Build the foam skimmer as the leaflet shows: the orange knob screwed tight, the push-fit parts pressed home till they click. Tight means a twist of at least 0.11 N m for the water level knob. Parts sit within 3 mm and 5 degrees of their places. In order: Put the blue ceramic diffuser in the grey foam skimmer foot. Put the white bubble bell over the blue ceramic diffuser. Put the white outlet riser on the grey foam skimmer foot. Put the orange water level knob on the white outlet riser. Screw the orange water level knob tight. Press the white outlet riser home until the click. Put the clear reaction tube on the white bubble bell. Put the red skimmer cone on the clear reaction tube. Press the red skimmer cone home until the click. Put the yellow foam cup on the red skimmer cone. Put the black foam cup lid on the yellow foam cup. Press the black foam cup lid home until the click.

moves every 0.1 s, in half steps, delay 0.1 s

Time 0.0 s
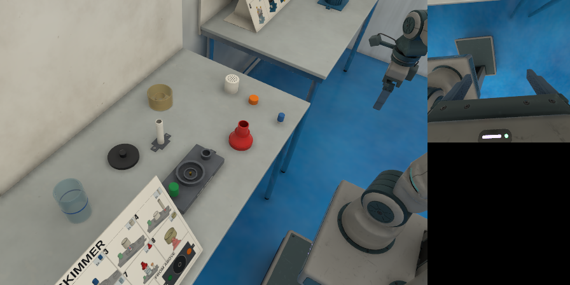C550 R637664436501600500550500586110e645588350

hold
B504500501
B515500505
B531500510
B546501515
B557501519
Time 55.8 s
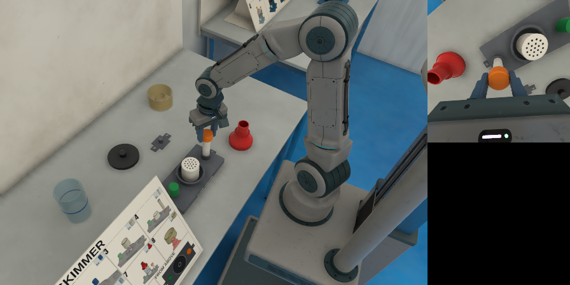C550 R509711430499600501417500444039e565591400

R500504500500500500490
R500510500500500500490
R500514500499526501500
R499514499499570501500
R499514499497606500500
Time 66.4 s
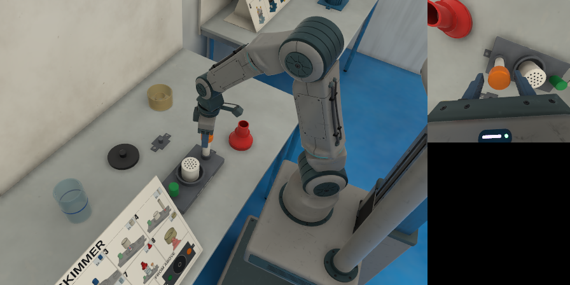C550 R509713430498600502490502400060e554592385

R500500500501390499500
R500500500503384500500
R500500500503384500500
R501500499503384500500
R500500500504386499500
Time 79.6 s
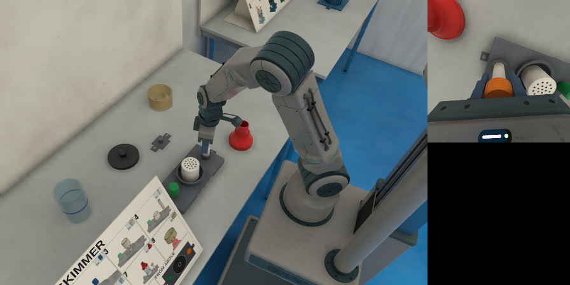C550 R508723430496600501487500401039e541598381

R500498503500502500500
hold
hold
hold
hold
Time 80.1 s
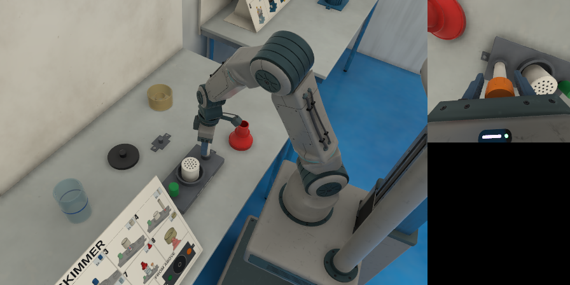C550 R508723430496600501486500401060e541598380

hold
hold
hold
hold
hold
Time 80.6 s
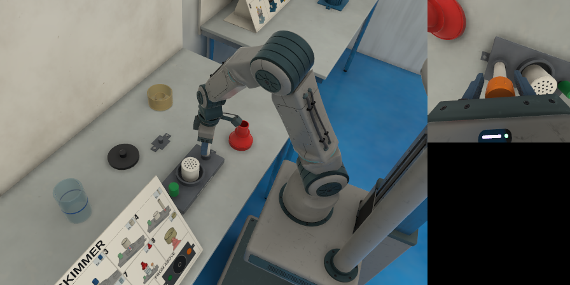C550 R508723430496600501486500401060e541598380

hold
R500500500503462500500
R500500500504424499500
R500500500504402499500
R500500500504400499500
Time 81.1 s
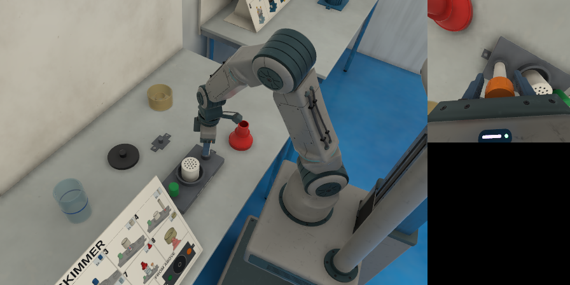C550 R508723430496600501510502401060e543597382

R500500500506398500500
R500500500506398500500
R500500500504400499500
R499500499504400499500
R499500499506400500500
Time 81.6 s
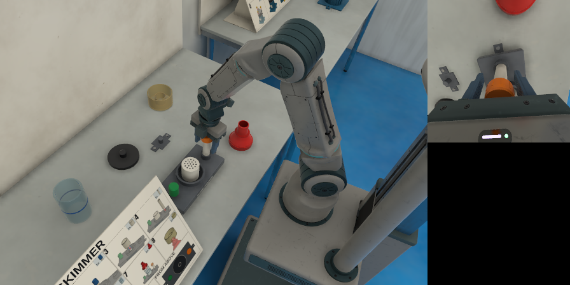C550 R508723430496600502583505444060e547595388

R500500500506400500500
R500500500504400499500
R499498501501406499500
R498496504487438495500
R498494507472474488500
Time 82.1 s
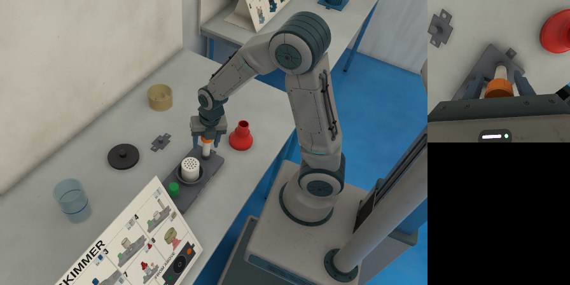C550 R508723430495600501596505527060e551595393

R497494508462496483500
R495494510462500483500
R497498508462500483500
R500504506462500483500
R501510499461500482500
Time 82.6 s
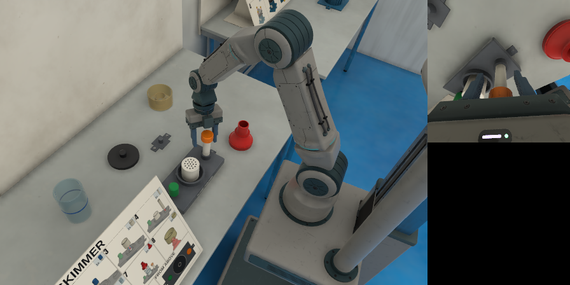C550 R508721432507596473593503537060e544600404

R505514490461500482500
R508516485462498483500
R508516482464498485500
R508520482473500489500
R508526482485500492500
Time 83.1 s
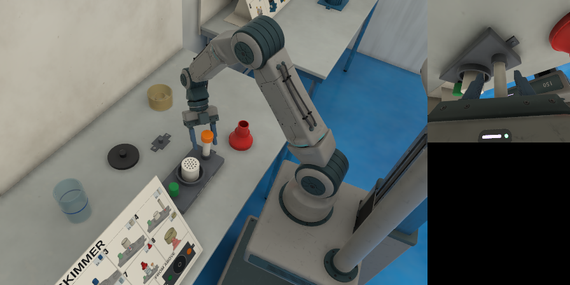C550 R509724430522580444593501537060e533612417

R506518486493500496500
hold
hold
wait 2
R503502500
R503500500500500500460
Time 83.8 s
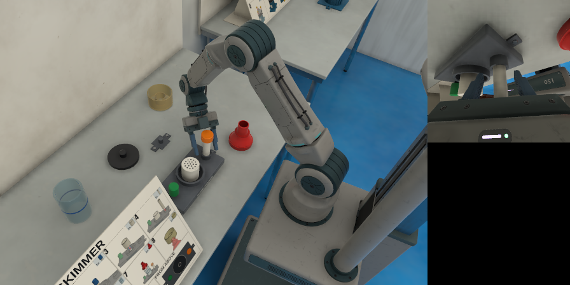C550 R510728427524575438593500537060e530616420

R501500501500500500460
R500500500500500500460
R500500500500500500490
R500500500500500500490
R500500500500500500490
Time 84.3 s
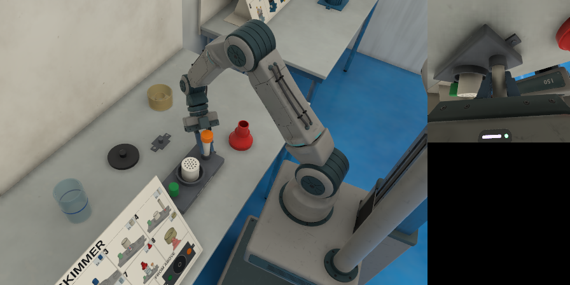C550 R510728428525575438593500537024e531616420

R500504500
R500508500
R500512500
R500518500
R500522500
R499500501500500500500
hold
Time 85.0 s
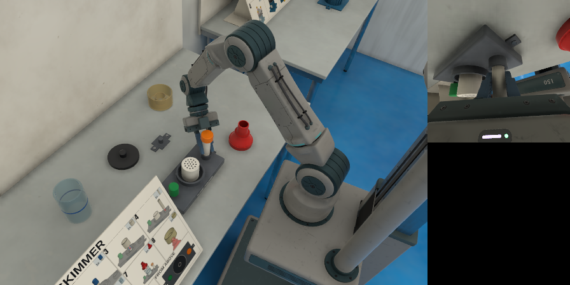C550 R510728428525574438593500537024e530617421

hold
hold
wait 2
R499500499501500501500
R499498499
hold
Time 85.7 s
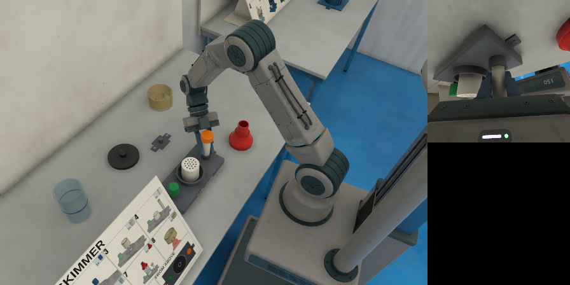C550 R510728428524575438593500537024e530616420

hold
R497500500500500500530
R497504500
hold
hold
hold
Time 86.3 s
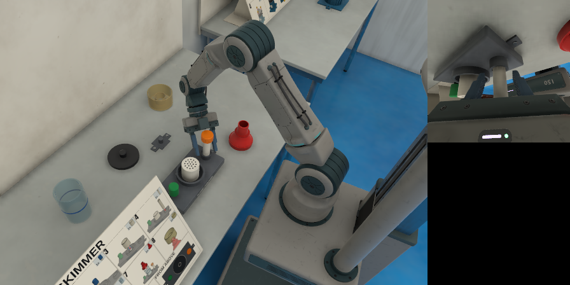C550 R510729428525575438593500537054e530616420

hold
hold
R494476517
R486450535
R480428552
R476422553501498501500
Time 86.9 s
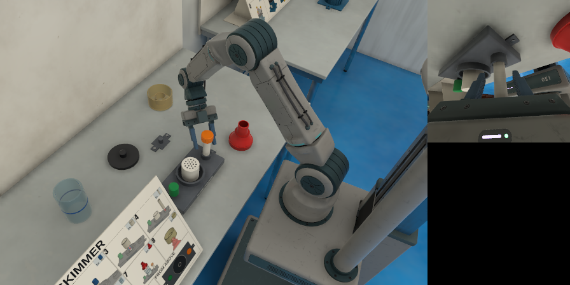C550 R508722432525575439593500537054e531615420

R456426535505494506500
R439438508511488509540
R420454476514484512540
R411468455515484513533
R407480442515484513500
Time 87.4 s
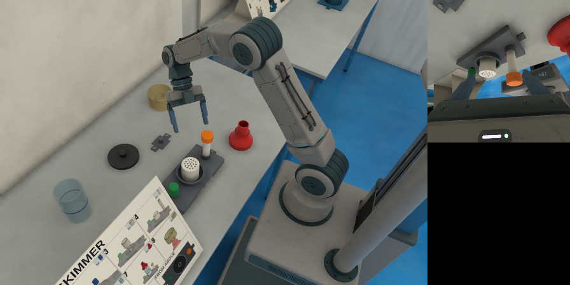C550 R494707435524581447589503545104e533612416

R407486436515484513500
R409490432515484513500
R410492431515484513500
R410494431515484513500
R409494432517482515500
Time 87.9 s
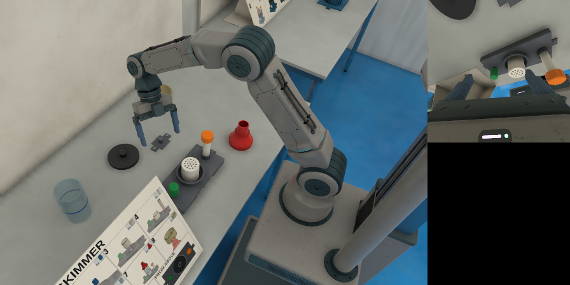C550 R471704419521590461582505558104e528611405

R410494431517482515500
R410494431515484513500
R410496431515484513500
R409496432515484513500
R410496431517484515500
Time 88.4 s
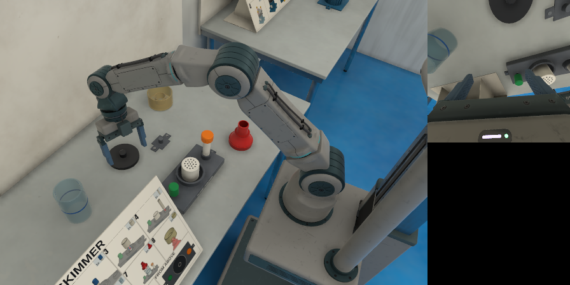C550 R448702402515596477571505570104e520615394

R410496431517484515500
R410496431517482515500
R410498431515482513500
R409500432515484513500
R413504436515486513500
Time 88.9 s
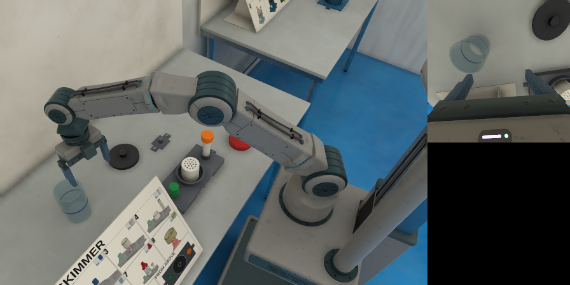C550 R426701384507600493560502580104e509625383

R431510447512488510500
R450516462507492507500
R472512479
R489506494501498501500
hold
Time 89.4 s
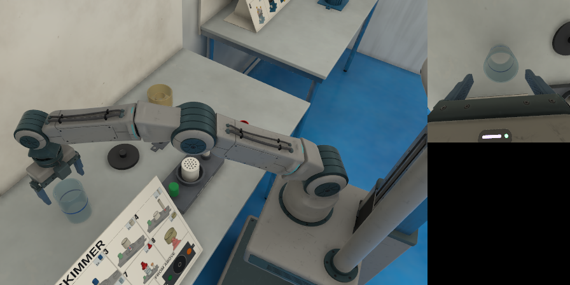C550 R412704374501600500553499584104e500640375

hold
hold
R497524508
R494550514
R495570513
R497564506499500501500
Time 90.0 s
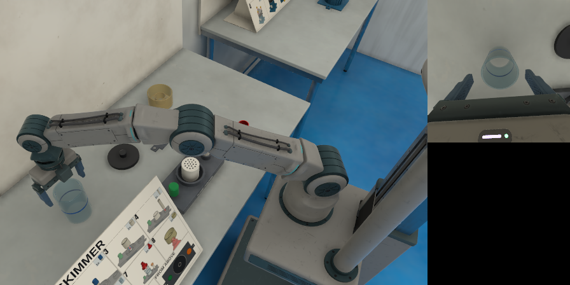C550 R411710376501600501553499585104e499643375

R501550501
R501534501
R500516500
hold
hold
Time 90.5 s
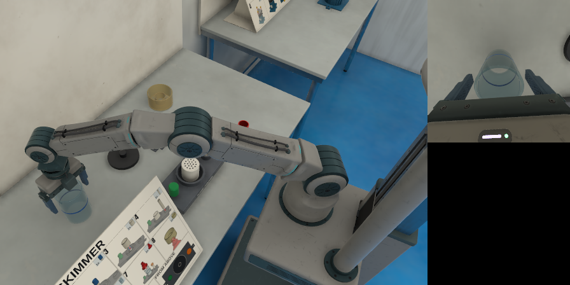C550 R411720376500600500553500585104e498645376

R501500501500500500460
R501500501500500500460
R500500500500500500460
R500500500500500500490
R500500500500500500490
R500500500500500500490
hold
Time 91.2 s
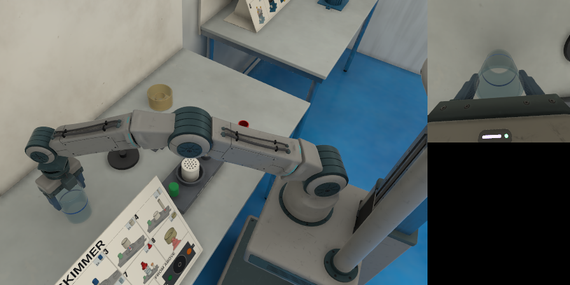C550 R411720376500600500553500585079e498645376

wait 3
R510476505
R525452509
R554436523
R581442531
R596450538
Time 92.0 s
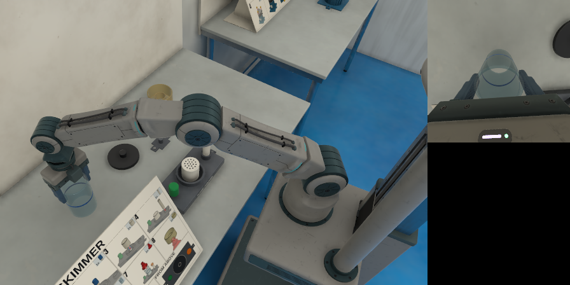C550 R418711379500600500553500585079e502636376

R602456539
R602462541
R605464542
R605464542
R603466540
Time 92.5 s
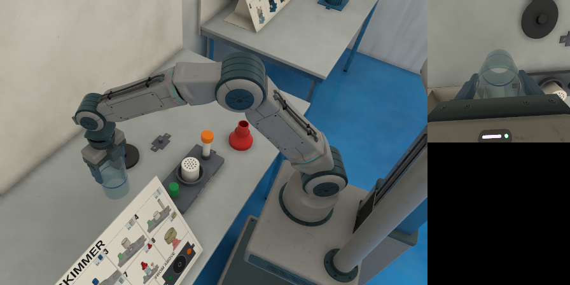C550 R444701389500600500553500585079e523611380

R602468541
R603470540
R605470542
R605472542
R605476544
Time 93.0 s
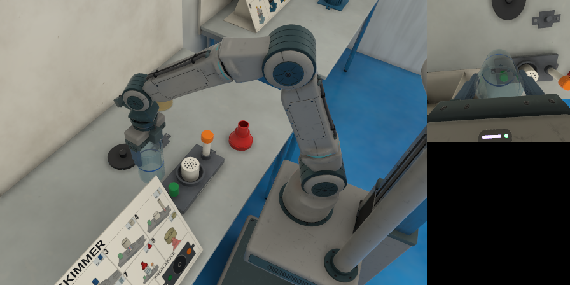C550 R470694399500600500553500585079e545596383

R603484543501500499500
R602498541
R592516537
R560544526
R528566512
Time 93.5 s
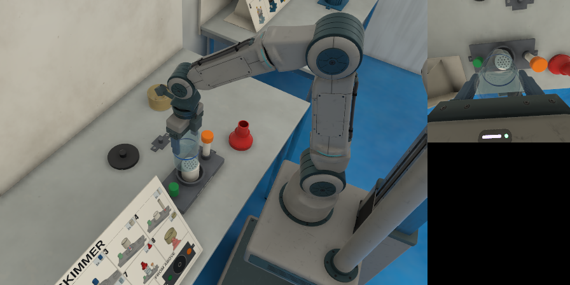C550 R495694409500600500553500585079e565589384

R507570504
R501556501
R503530500
hold
hold
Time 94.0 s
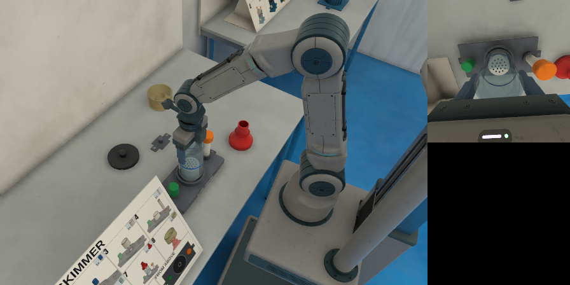C550 R497707410501600500553500585079e559591386

R500498500
hold
R497500500
R497504500
R497506500
R499510501
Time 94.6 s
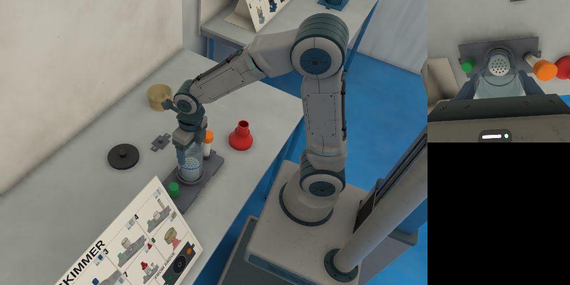C550 R496708410500600500553500585079e558591386

R500510500
R500510500
R500510500
R500510500
R500510500
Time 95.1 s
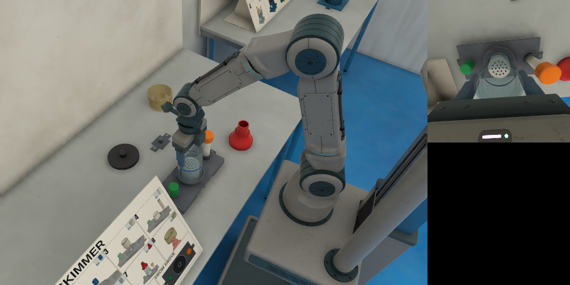C550 R496710410500600500553500585079e556592386

R500510500
R500510500
R500510500
R500510500
R500510500
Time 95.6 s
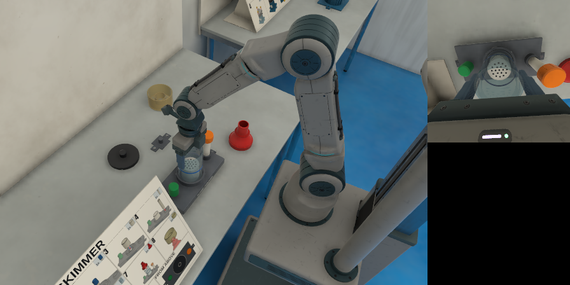C550 R496713410501600500553500585079e554593387

R500514500
R500518500
R500522500
R500526500
R500530500
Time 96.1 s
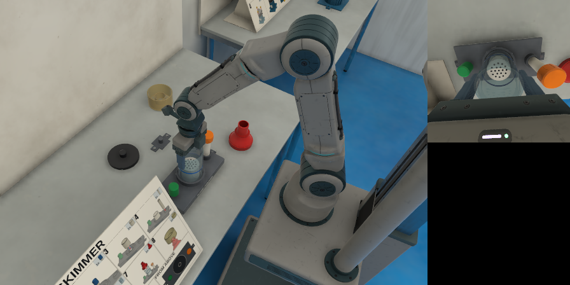C550 R496713410501600500553500585079e553593387

R497500500500500500500
hold
R499500499
hold
hold
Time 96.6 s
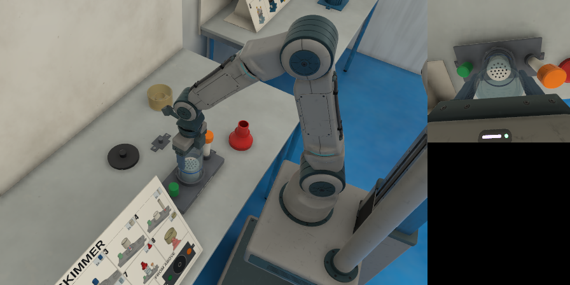C550 R496714410501600500553499585079e554593387

hold
R499498499
hold
R499496499
hold
hold
R499500499499500501519
R499502499
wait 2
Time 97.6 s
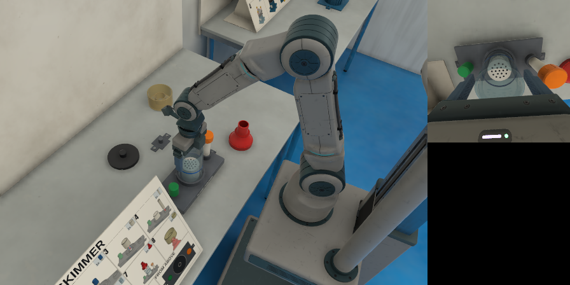C550 R496714410500600500553500585098e554593387

hold
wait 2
R500472500
R501442501
R510420507
R519422518
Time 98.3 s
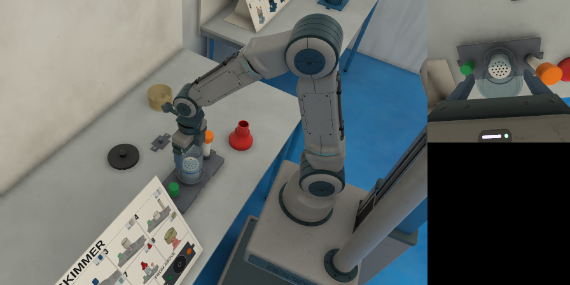C550 R496708410500600500553500585098e558591386

R540444542
R563472564500500497472
R578500577
R578512580501500499500
R580522579
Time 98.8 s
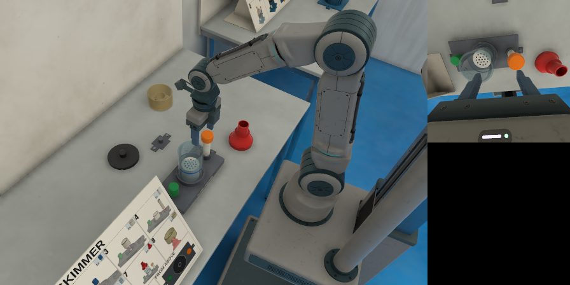C550 R508697421501600500553500585070e570588386

R580526579
R580530579
R578532577
R575534577
R571536573
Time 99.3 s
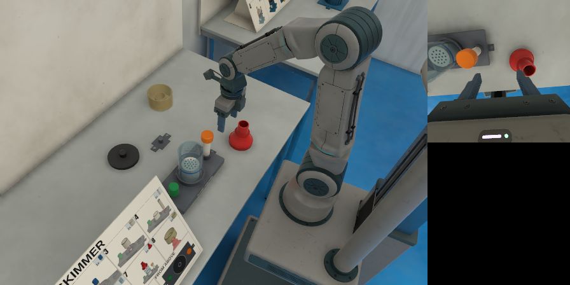C550 R528704441501600500553500585070e571589390

R558538558501500499500
R543536542
R523522522
hold
R501500501
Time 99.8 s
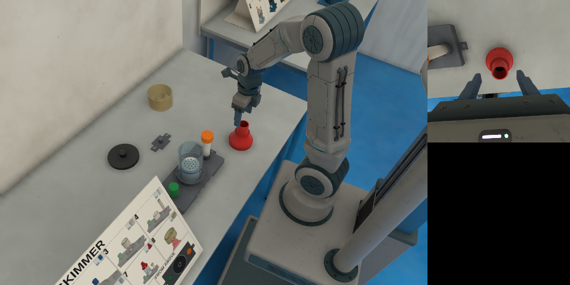C550 R541712454501600500553500585070e566591398

hold
hold
R502524496
R503546492
R503560492500500500500
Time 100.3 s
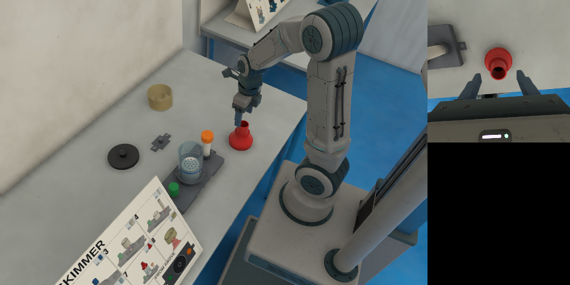C550 R541713454501600501553499585070e566591399

R502554496
R501542499
R500530500
R500514500
hold
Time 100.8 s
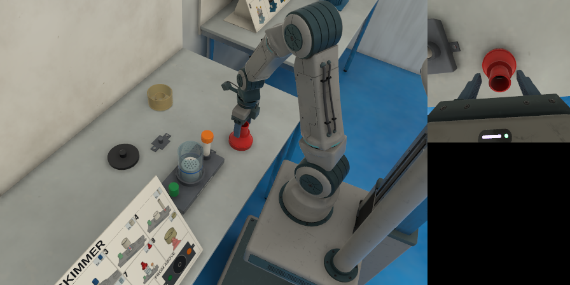C550 R541726453501600500553499585070e559595406

R500500500
R500500500500500500460
R500500500500500500460
R500500500500500500460
R500500500500500500490
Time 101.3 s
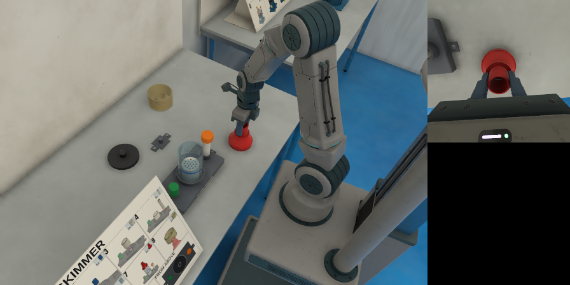C550 R541726453501600500553499585038e558595406

R500500500500500500490
R500500500500500500490
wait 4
R499468499
R496436498
R490404493
R483394485
R473390474
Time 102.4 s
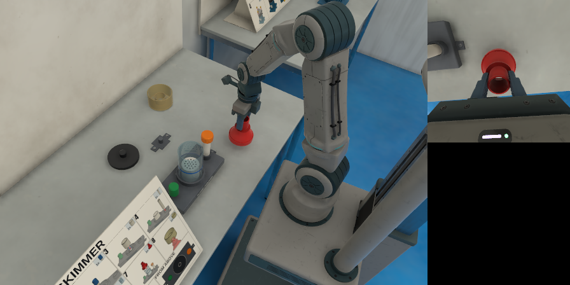C550 R540716452501600501553499585038e565591399

R463396463
R451408453
R440418444
R430432434
R426444427
